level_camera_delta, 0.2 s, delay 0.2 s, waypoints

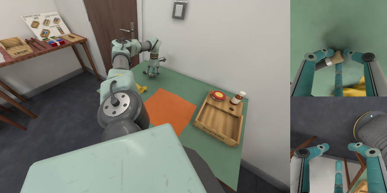R 434 304 -384, 0 100 0, -59 0 80, 54, tips 0 -35 146, 30 17 147, -30 17 147. L 63 499 703, 0 100 0, 79 0 -62, 29, tips 0 22 146, 19 -10 146, -21 -12 146. Base. Head 73 47. Camera 520, 0 73 68, 100 0 0

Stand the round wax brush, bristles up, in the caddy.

R500500500500499500499t500499500i499500500m500499500 L500480500500498500496t500500500i497501499m502501499
